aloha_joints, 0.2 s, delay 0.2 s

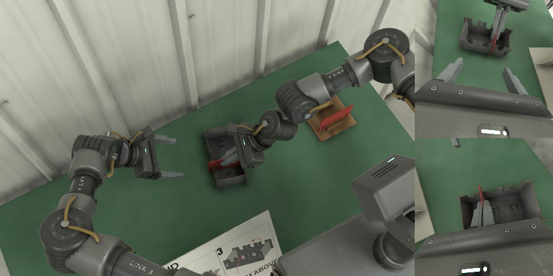R joints 77 13 -103 101 -35 -20 -90, 480 95 62, 17 63 -76, 96 -26 0, 1. L joints 87 43 -110 82 -44 44 -146, 538 217 102, -20 -72 -67, -96 27 0, 90. Torso joints 787. Camera 14 324 1423, 37 -15 -92, -46 -88 -5
[1.518, 0.750, -1.912, 1.423, -0.761, 0.765, -2.550, 0.82, 1.350, 0.223, -1.790, 1.770, -0.612, -0.352, -1.565, 0.01, 0.787]

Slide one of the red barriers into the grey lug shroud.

[1.519, 0.751, -1.912, 1.425, -0.762, 0.765, -2.549, 0.82, 1.351, 0.219, -1.793, 1.772, -0.619, -0.359, -1.561, 0.20, 0.787]
